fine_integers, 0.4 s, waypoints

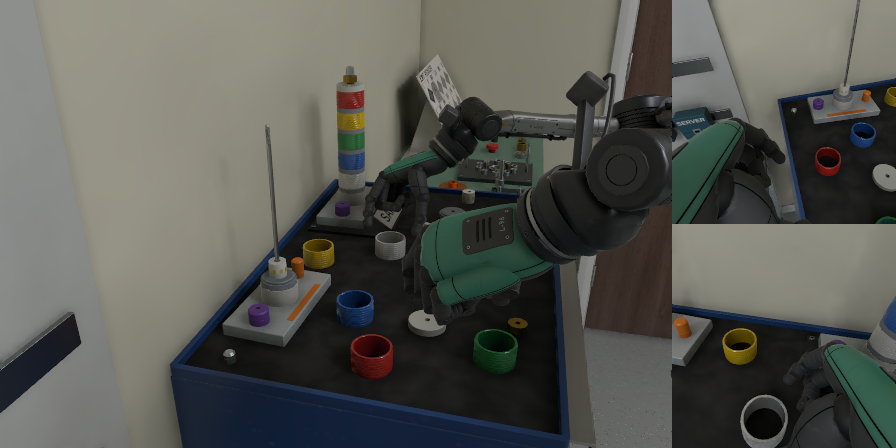R 571 -164 48, 10 49 -87, 98 -22 -1, 48, tips 15 4 124, 15 89 126, 6 43 74, -9 41 66, -22 39 59. L 430 244 172, 6 -49 -87, -99 -13 0, 40, tips 15 -9 125, 15 -85 125, 6 -43 74, -10 -40 66, -21 -39 60. Base. Camera 399 733 461, 26 -87 -41, -96 -28 -3
57097,-16437,4779,-21514,-17243,-5658,4762,1479,372,12449,1506,8945,12578,605,4322,7436,-949,4053,6583,-2154,3921,5916,42977,24445,17224,20620,-18134,5484,4006,1519,-888,12454,1496,-8450,12527,624,-4338,7430,-1006,-4016,6621,-2105,-3875,5995,0,0,0

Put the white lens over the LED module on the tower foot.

57099,-15020,2681,-21599,-17195,-5789,3850,1490,964,12449,1510,8455,12577,603,4323,7446,-949,4028,6514,-2139,3922,5924,43006,24487,17204,20614,-18129,5486,3955,1581,-931,12367,1529,-8439,12526,626,-4323,7410,-1017,-4046,6556,-2074,-3867,6002,0,-3,0
